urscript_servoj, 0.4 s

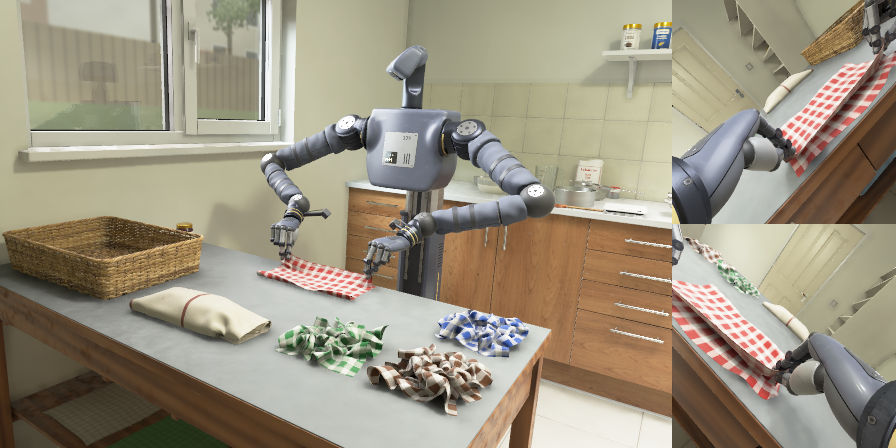R joints 42 59 -82 117 -18 -38 85, 511 -161 42, 42 17 -89, 83 33 45, 0, tips 15 43 124, 25 50 126, 6 47 126, -10 42 56, -22 42 51. L joints 44 54 -87 121 -20 -48 87, 488 125 41, 42 -17 -89, -83 33 -45, 0, tips 12 -47 122, 23 -43 123, 7 -53 128, -10 -43 56, -22 -42 51. Torso joints 710. Base. Camera 1664 813 463, -81 -55 -21, -57 82 4
servoj([0.7352, 1.0211, -1.4275, 2.0420, -0.3082, -0.6713, 1.4921]) # right
rq_move(255) # right
set_thumb([0.015, 0.043, 0.124]) # right
set_index([0.025, 0.050, 0.126]) # right
set_middle([0.006, 0.047, 0.126]) # right
set_ring([-0.010, 0.042, 0.056]) # right
set_little([-0.022, 0.042, 0.051]) # right
servoj([0.7654, 0.9482, -1.5184, 2.1046, -0.3444, -0.8294, 1.5131]) # left
rq_move(255) # left
set_thumb([0.012, -0.047, 0.122]) # left
set_index([0.023, -0.043, 0.123]) # left
set_middle([0.007, -0.053, 0.128]) # left
set_ring([-0.010, -0.043, 0.056]) # left
set_little([-0.022, -0.042, 0.051]) # left
set_torso([0.710])
set_base([0.000, 0.000, 0.0000])

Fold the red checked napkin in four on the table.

servoj([0.6206, 1.0145, -1.3801, 2.0134, -0.4951, -0.6457, 1.5987]) # right
set_thumb([0.021, 0.080, 0.102]) # right
set_index([0.017, 0.030, 0.116]) # right
set_middle([0.004, 0.029, 0.113]) # right
set_ring([-0.010, 0.043, 0.056]) # right
servoj([0.6662, 0.9414, -1.4997, 2.0818, -0.5177, -0.8209, 1.5998]) # left
set_thumb([0.020, -0.078, 0.104]) # left
set_index([0.017, -0.029, 0.115]) # left
set_middle([0.003, -0.028, 0.113]) # left
set_little([-0.021, -0.042, 0.051]) # left
set_base([0.000, 0.000, -0.0003])
